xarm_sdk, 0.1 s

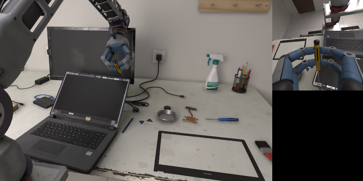R 768 -159 258, -72 -15 -68, -4 98 -18, 9, tips 18 -13 128, 18 12 129, -18 12 129, -18 -11 129. Base. Camera 45 -363 499, 90 16 -41, 18 -98 1
arm.set_servo_cartesian([768.3, -159.0, 258.0, -165.6, -45.3, 172.1])
arm.set_gripper_position(60)
arm.move_thumb(18.4, -13.1, 128.5)
arm.move_index(18.4, 11.9, 128.8)
arm.move_middle(-18.4, 11.8, 129.1)
arm.move_ring(-18.4, -11.5, 129.3)
base.move(0.0, 0.0, 0.0)

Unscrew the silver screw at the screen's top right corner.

arm.set_servo_cartesian([766.1, -155.5, 256.9, -189.3, -45.7, 171.5])
arm.set_gripper_position(0)
arm.move_thumb(18.4, -5.7, 123.3)
arm.move_index(18.4, 2.0, 123.4)
arm.move_middle(-18.4, 0.8, 124.0)
arm.move_ring(-18.4, 2.0, 120.8)
